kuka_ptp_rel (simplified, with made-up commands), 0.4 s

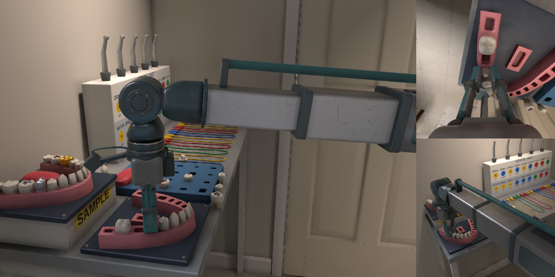R joints -11 95 130 132 0 -95 -9, 756 144 908, 0 1 -100, 35 -94 -1, 18. Torso joints 584. Base. Camera 538 674 1241, 19 -94 -30, -98 -20 -1

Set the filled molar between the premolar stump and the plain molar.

PTP_REL {A1 0.32, A2 1.98, A3 -0.4, A4 -0.4, A5 0.00, A6 -1.95, A7 1.69}
GRIP(39.1)
